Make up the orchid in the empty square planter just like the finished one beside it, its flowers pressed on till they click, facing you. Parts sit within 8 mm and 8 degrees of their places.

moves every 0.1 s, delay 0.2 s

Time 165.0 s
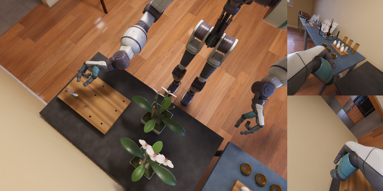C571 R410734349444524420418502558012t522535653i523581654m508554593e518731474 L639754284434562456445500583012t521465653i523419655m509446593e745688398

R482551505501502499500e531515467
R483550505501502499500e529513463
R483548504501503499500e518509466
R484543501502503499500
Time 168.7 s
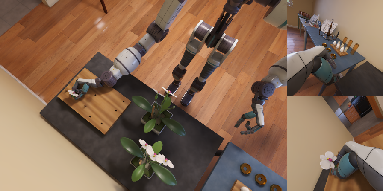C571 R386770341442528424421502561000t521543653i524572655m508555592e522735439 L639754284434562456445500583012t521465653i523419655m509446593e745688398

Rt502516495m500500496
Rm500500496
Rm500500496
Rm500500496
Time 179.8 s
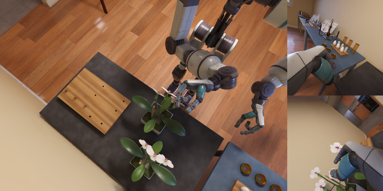C571 R540678297451503413413498549012t521535653i524581655m509554593e551738417 L639754284434562456445500583012t521465653i523419655m509446593e745688398

R499507499
R499508499
R499509499i498501500
hold
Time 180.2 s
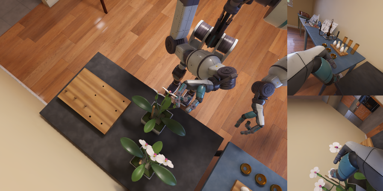C571 R540679297451503413413497549012t521535653i525580655m509554593e551738417 L639754285434562456445500583012t521465653i523419655m509446593e745688398

R500505500i497502500
R499500500
R499495499i496503500
R499492499
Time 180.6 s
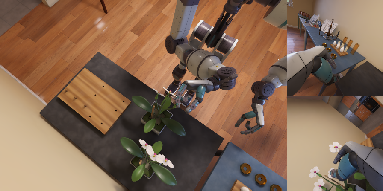C571 R540679297451504413413497549011t521535653i524580655m509554593e551738417 L640754285435562456445500583012t521465653i523419655m509446593e745688398

R499492500
R500494501i499500500
Ri500499500e497499499
hold
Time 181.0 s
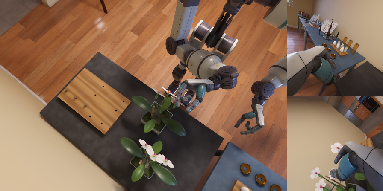C571 R540676297451504413413498549013t521535653i523582655m509554593e552738416 L639754284434562456445500583012t521465653i523419655m509446593e745688398

hold
hold
R506499510
R511499522501499500500
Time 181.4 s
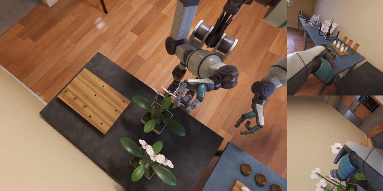C571 R540676297451504413413498549012t521535653i523581655m509554593e551738416 L639754284434562456445500583012t521465653i523419655m509446593e745688398

R515501532503497498500e504506524
R515504537506495496500e503507531
R511511538509492495500e501507538
R508518536512490495500e497506544
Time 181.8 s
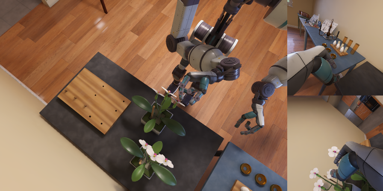C571 R546677310455509411411499545012t521535653i523581655m509554593e553740425 L639754284434561456445500583012t521465653i523419655m509446593e745688398

R505520533511491496500e494504542
R505517528509493497500e494502536
R504516522508494497500e495501529
R503511516506496498500e496500521
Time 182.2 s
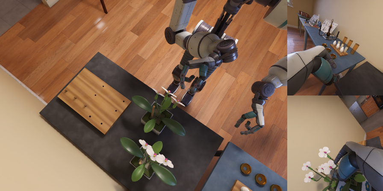C571 R550686325470528409405499531012t521535653i523581655m509554593e551742443 L639754284434562456445500583012t521465653i523419655m509446593e745688398

R501506508
R500502502
R500501500
hold
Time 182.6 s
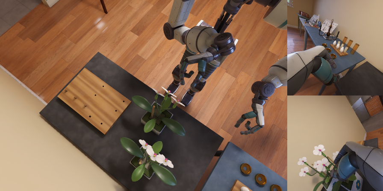C571 R550688328472531409404499529012t521535653i523581655m509554593e550742449 L639754284434562456445500583012t521465653i523419655m509446593e745688398

hold
hold
hold
hold
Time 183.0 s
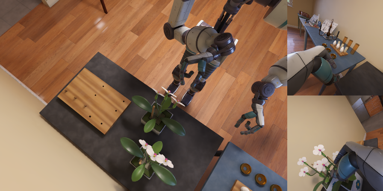C571 R550688328472531409404499529012t521535653i523581655m509554593e550742449 L639754284434562456445500583012t521465653i523419655m509446593e745688398

hold
hold
hold
hold
